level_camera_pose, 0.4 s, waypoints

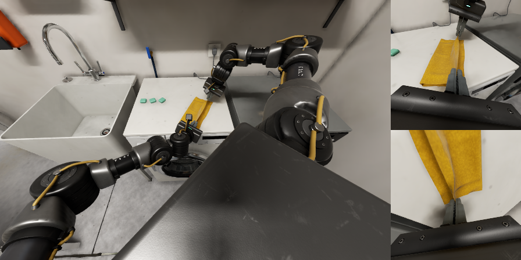R 84 509 651, -20 94 28, -86 -31 40, 2. L -3 505 435, 27 42 86, 88 25 -40, 2. Camera 555, 0 79 61, 100 0 0
R521627413480594528414469540002 L499626359527542586588525460002

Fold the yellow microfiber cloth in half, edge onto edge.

R523633412483595527412473540000 L500633358529542586589521459000
